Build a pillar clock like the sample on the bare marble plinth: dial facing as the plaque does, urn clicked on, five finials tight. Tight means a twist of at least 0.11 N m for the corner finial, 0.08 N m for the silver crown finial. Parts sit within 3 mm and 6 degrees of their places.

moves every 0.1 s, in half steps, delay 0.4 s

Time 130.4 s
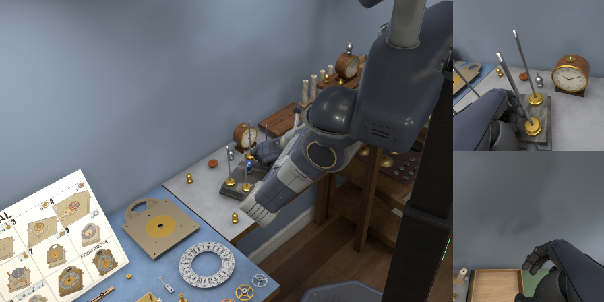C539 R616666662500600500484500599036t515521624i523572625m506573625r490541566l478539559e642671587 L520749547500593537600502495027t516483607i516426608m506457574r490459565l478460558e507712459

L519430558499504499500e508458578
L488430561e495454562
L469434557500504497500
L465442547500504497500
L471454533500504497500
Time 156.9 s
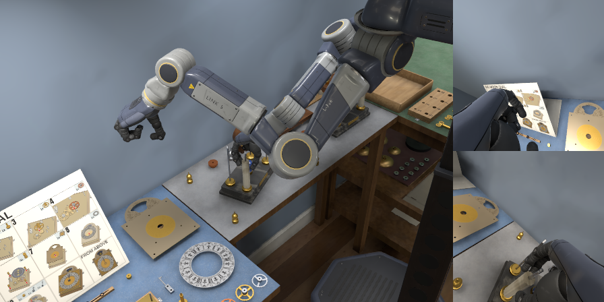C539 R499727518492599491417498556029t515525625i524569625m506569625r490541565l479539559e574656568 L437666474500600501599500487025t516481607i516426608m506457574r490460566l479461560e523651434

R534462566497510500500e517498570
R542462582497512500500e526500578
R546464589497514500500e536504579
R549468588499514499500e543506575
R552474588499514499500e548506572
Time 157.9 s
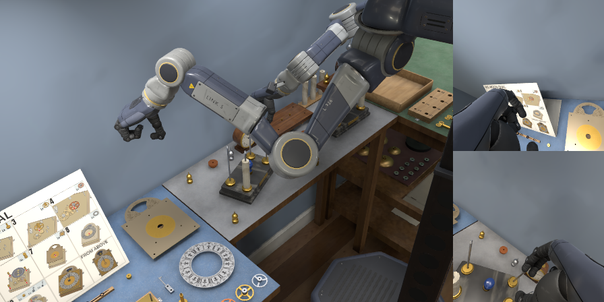C539 R513708547490599489426500568029t515525625i523569625m506569625r490540566l479539559e586656598 L437666474500600501599500487025t516481607i516426608m506457574r490460566l479461560e523651434

R553510590499512499500e583504543
R553512590499514499500e582500538
R553512590497514500500e584496533
R554510593497514500500e586492527
R554510593497514497500e583488522
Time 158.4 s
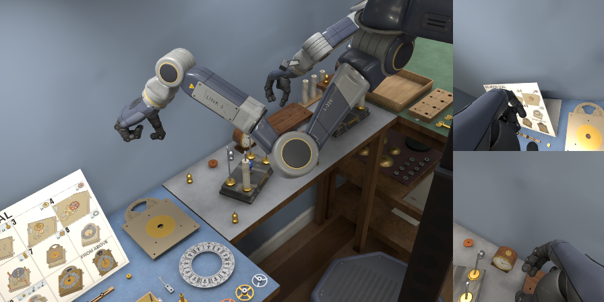C539 R528707572488599488436502577029t515525625i523569625m506569625r490540566l479539559e606658614 L437666474500600501599500487025t516481607i516426608m506457574r490460566l479461560e523651434

R552508591497514497500e579484518
R552508591497514500500e577482514
R554506593497514500500e575480509
R554506593496514499500e570480504
R554508593496512499500e565480500
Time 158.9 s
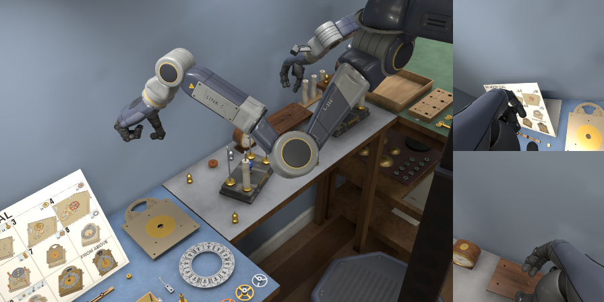C539 R542710597487598487446504584029t515525625i523569625m506569625r490540566l479539559e631657623 L437666474500600501599500487025t516481607i516426608m506457574r490460566l479461560e523651434

R555510591497512500500e561482496
R556514587497514500500e555484493
R557520585499514501500e551488489
R557524585500514503500e546494485
R557532582503516506500e542504481
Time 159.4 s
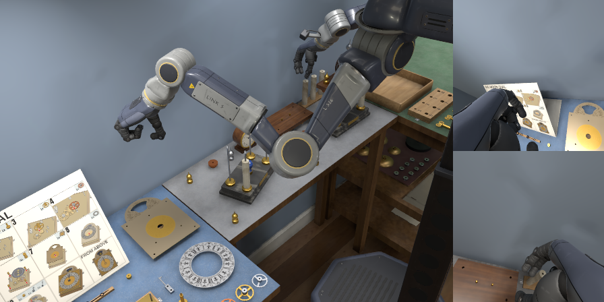C539 R556713623486598485458508590029t515525625i523569625m506569625r490540566l479539559e651651625 L437666474500600501599500487025t516481607i516426608m506457574r490460566l479461560e523651434

R554540577506516508500e534514477
R550546567509516508500e526524472
R542546555510514507500e517528472
R530540536507508504500
R516532518504504504500
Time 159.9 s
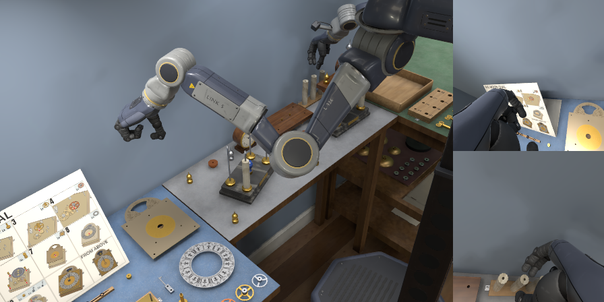C539 R571719647481597486470508595029t515525625i523569625m506569625r490540566l479539559e666649621 L437666474500600500599500487025t516481607i516426608m506457574r490460566l479461560e523651434

R507518507
hold
hold
hold
hold
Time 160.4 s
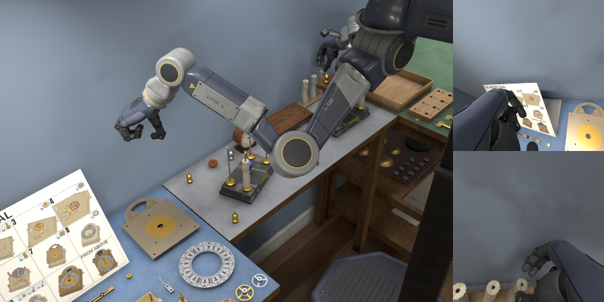C539 R580731660475597494479500598029t515525625i523569625m506569625r490540566l479539559e670655615 L437666474500600500599500487025t516481607i516426608m506457574r490460566l479461560e523651434

R501500499
R499500499
hold
R501500499500502500500
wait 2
R501506499
R501516499
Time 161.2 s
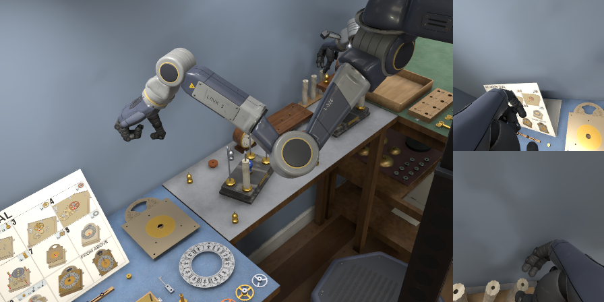C539 R580731660475597495480500598029t515525625i523569625m506569625r490540566l479539559e670656614 L437666474500600500599500487025t516481607i516426608m506457574r490460566l479461560e523651434

R501522499
R501524499
R501522499
R501514499
R501506499
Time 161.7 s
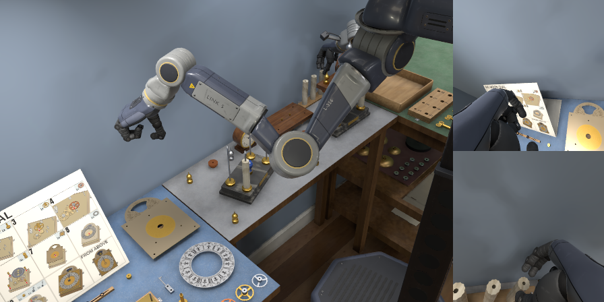C539 R580733660475597495481500598029t515525625i523569625m506569625r490540566l479539559e669658614 L437666474500600500599500487025t516481607i516426608m506457574r490460566l479461560e523651434

R501502499
hold
hold
Rt500505500i500497500m500496500
Rt500506500i500491500m500495500
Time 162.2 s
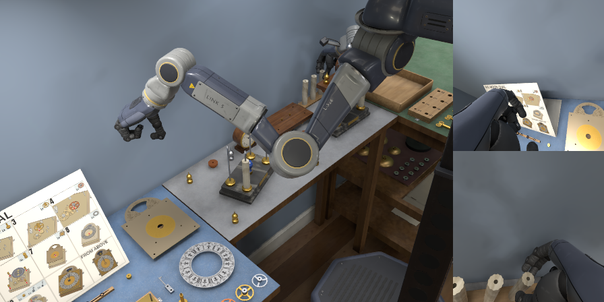C539 R580738660475597495481500598029t515525625i523569625m506569625r490540566l479539559e668660612 L437666474500600500599500487025t516481607i516426608m506457574r490460566l479461560e523651434

Ri500496500m500495500
Rt500505500i500496500m500495500
Rt500506498i500498499m500497499
Rt501519493i499491497m499492496r500501498l500500498
R503496500t503530487i498485495m499486493r500500497l501500497
R503484500t504531486i498484494m499485492
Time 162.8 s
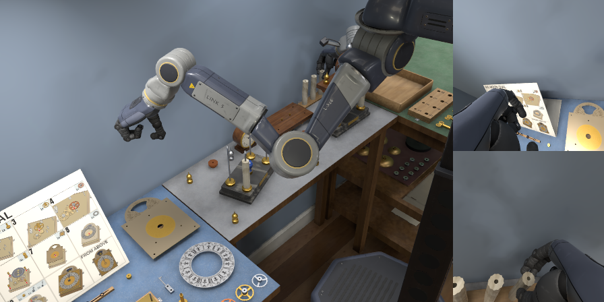C539 R580738660475597495481500598019t515530625i523563625m506564625r490540566l479539559e668661612 L437666474500600500599500487025t516481607i516426608m506457574r490460566l479461560e523651434

R501472499m499484492r500500497l501501497e506482511
R504464496t503530486r500500497e509476514
R507460490499496499500t503529487m500484493l500500498
R512452473499490499500t503527488i496487495r499500497l500500498
R511442456497486497500t502525489m501485493l500500498
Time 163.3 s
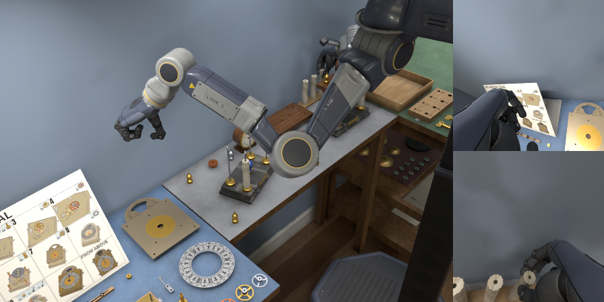C539 R580737660475597495481500598012t516534623i524561625m506562625r491540563l479539557e668660612 L437666474500600500599500487025t516481607i516426608m506457574r490460566l479461560e523651434

R497436438496480496500t502523491i497488496r500501497l500501498
R479434429496476496500t502522492i498488496m501486494l500501498e507456522
R456440430497476497500t501521492i498489496r500501498e483466530
R438448432497478500500t501520492m500487494r500501499l500501499e462478536
R429456432497480500500t501519493i498491497m499490496e449490535
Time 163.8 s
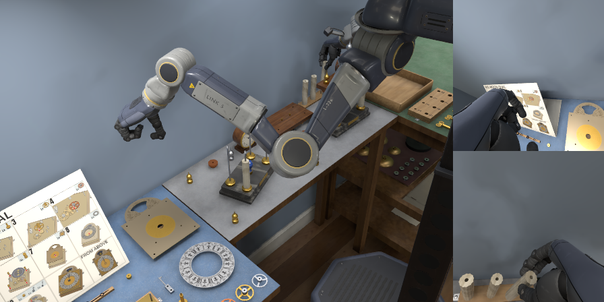C539 R581725655476597493475501597011t516535623i524560625m505563625r490540559l479540553e674652614 L437666474500600500599500487025t516481607i516426608m506457574r490460566l479461560e523651434

R426462432500480500500t501517494i498492497r499501499e439498531
R430466428501482501500m500489495r499501499e435504527
R434470421500484503500r499501499e432510521
R438474416500484503500t502517494i498491497e428514516
R441476416500484503500t502519493m501488495e425514510
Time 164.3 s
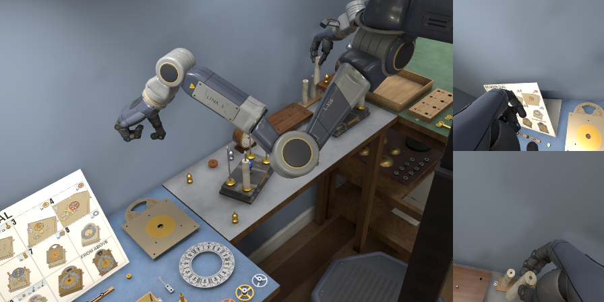C539 R568710635480597486455504589012t515534624i524560625m505563625r490541557l478542551e669645622 L437666474500600500599500487025t516481607i516426608m506457574r490460566l479461560e523651435

R444478413500486503500t502520492i498490496r500501500e421514506
R447480410501486501500e415512504
R447478410501484501500e412512498
R447478413500484503500e413508494
R447478413500486503500e407502488
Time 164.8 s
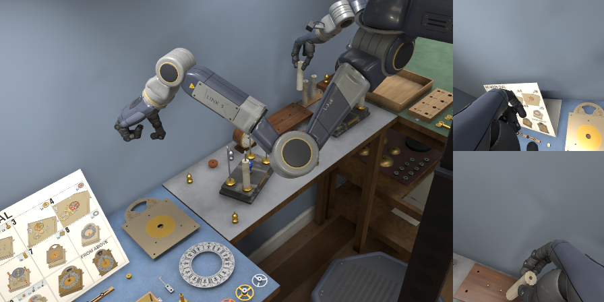C539 R550702614482597483441503581012t515534624i524560625m506563625r489542556l478542551e650647627 L437666474500600500599500487025t516481607i516426608m506457574r490460566l479461560e523651434

R447476413500486503500e404498483
R444474413500486503500t502522492m499487494e404496477
R443476415500486500500i497490496e405492470
R443478415500484500500e409490463
R443480415500484503500t503521492e413488458
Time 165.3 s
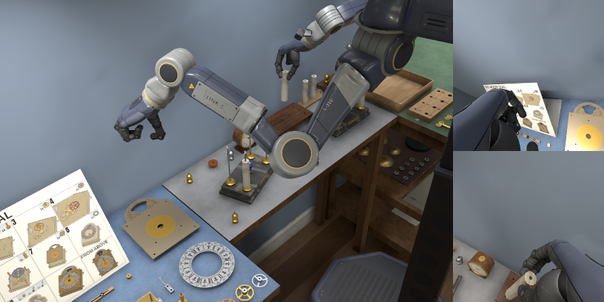C539 R534697589483597482430501572012t515534624i524560624m507563625r490543556l478542551e625650626 L437666474500600500599500487025t516481607i516426608m506457574r490460566l479461560e523651434

R443482418500486503500e417486454
R441482416499486501500e421484447
R440486418499486501500e427484441
R438490416499484501500e432482438
R436492419500484503500e436480433
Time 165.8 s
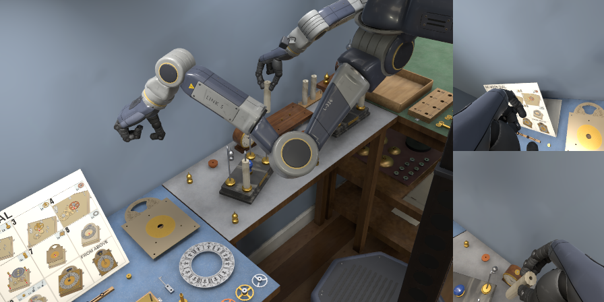C539 R517691565485597480421501561012t515534624i524560624m506563625r490543556l478542551e600647617 L437666474500600500599500487025t516481607i516426608m506457574r490460566l479461560e523651434

R436492422500486503500e442480430
R439496428500488503500e449482429
R444500437500488503500
R458508456499490501500
R476514476499494501500
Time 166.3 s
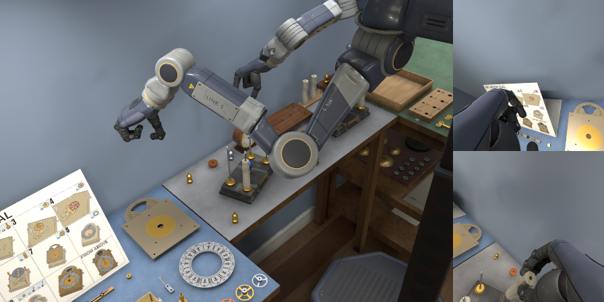C539 R499688542488597478413501549012t516534624i524560624m506562625r490543556l478542551e580642601 L437666474500600500599500487025t516481607i516426608m506457574r490460566l479461560e523651434

R491510492
hold
hold
hold
hold
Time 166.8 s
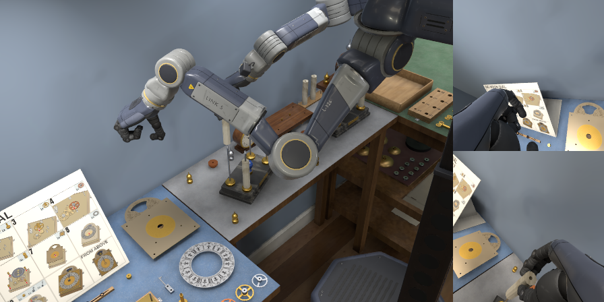C539 R485690526490597476408501540012t516534624i524560624m506562625r490543556l478542551e570640586 L437666474500600501599500487025t516481607i516426608m506457574r490460566l479461560e523651434

hold
hold
R506498503
hold
R504498501
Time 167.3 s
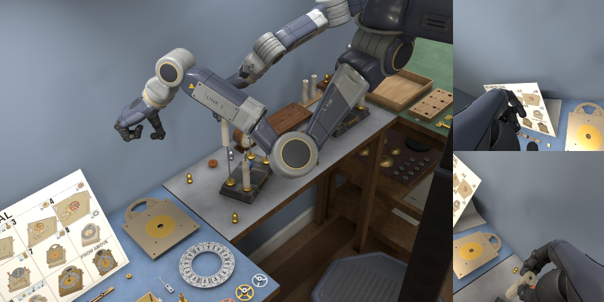C539 R485690526490597476408500540012t516534624i524560624m506562625r490543556l478542551e570640585 L437666474500600501599500487025t516481607i516426608m506457574r490460566l479461560e523651434

hold
hold
R503498500504500498500
R506500500507500498500
R506502500508500500500
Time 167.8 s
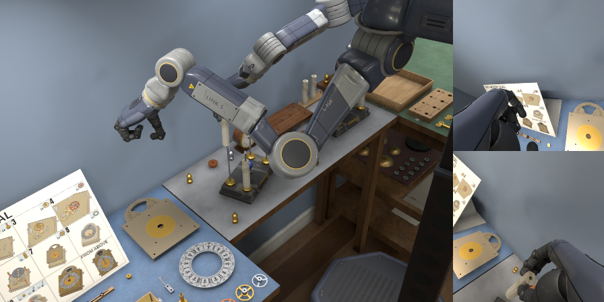C539 R485690526490597476408500540012t516534624i524560624m506562625r490543556l478542551e570640585 L437666474500600501599500487025t516481607i516426608m506457574r490460566l479461560e523651434

R506504500508500500500t501521492
R504506498
R503508500
R504508501
R504506501
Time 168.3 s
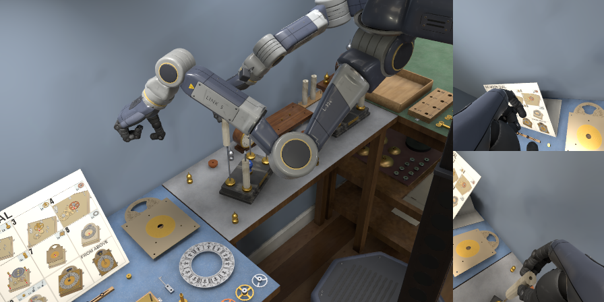C539 R485691526491598481408499540012t516534624i524560624m506562625r490543556l478542551e569639584 L437666474500600501599500487025t516481607i516426608m506457574r490460566l479461560e523651434

R504504501
hold
hold
hold
R503498503
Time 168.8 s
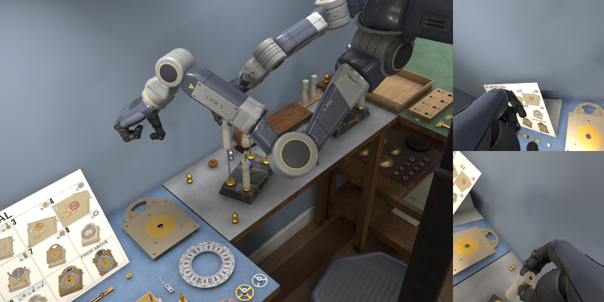C539 R485693526491598482408499540012t515534624i524560624m506562625r490543556l478542551e569640583 L437666474500600501599500487025t516481607i516426608m506457574r490460566l479461560e523651434

R504502504
R504506504
R504508501
R503510497503500500500
R503510494504500498500
R503506497503500500500
hold
